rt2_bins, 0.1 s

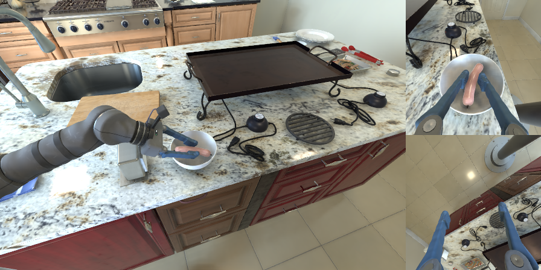R 352 -531 383, 0 0 -100, 0 100 0, 124. L 464 86 61, 28 -74 -60, -96 -26 -13, 24. Camera 100 10 513, 69 8 -72, 12 -99 0

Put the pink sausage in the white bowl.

0 128 128 128 128 128 128 0 128 128 128 128 128 128 160
